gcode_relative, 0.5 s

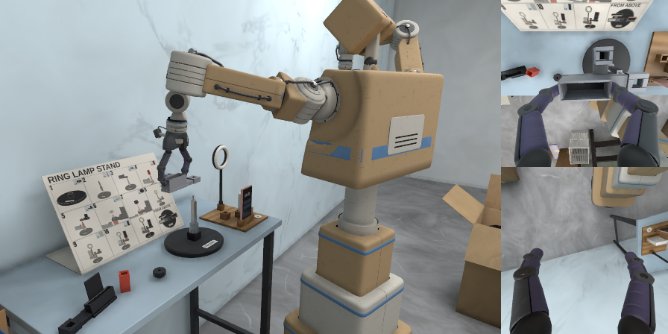R 351 -335 450, 1 0 -100, 0 100 0, 126, tips 0 -74 146, 0 74 147. L 333 487 253, 10 3 -99, 35 -94 1, 68, tips 0 44 146, 0 -41 146. Base. Camera -589 962 555, 74 -62 -25, -64 -77 3

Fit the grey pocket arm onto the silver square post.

T1 G91 G1 X0.3 Y-0.8 Z-0.3
T2 G91 G1 X0.6 Y0.4 Z-32.6 A0.0 B0.0 C0.0 S53.6
